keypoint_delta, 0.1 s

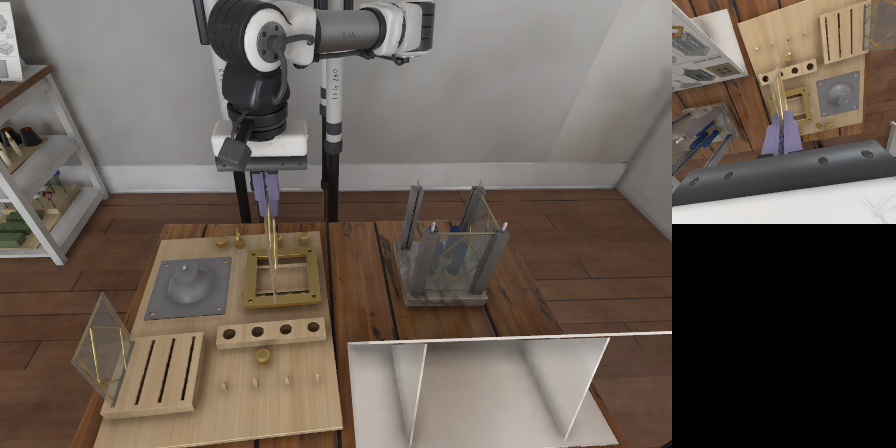R -86 337 409, 0 100 -2, -100 0 -9, 3. Base. Camera 646, 2 67 74, 100 -3 0

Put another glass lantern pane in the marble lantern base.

R558479530495500500504500501 B500500500
